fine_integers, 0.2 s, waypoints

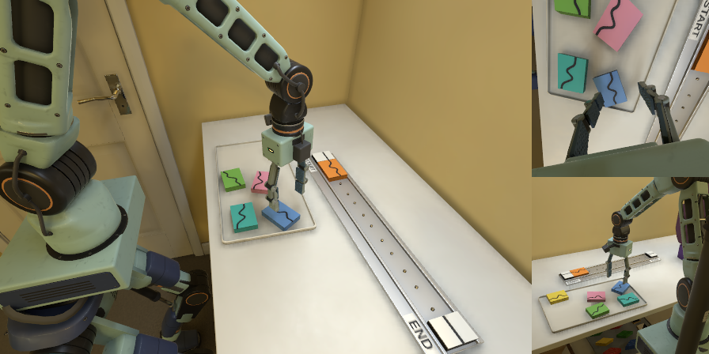R 460 32 68, 1 0 -100, 88 48 1, 75. Base. Camera 324 -435 526, 14 76 -64, 98 -21 -4
46024,3161,6783,15973,26992,73,7507,0,0,0

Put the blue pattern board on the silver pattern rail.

44195,1803,5060,15299,27375,-48,7506,-48,24,1
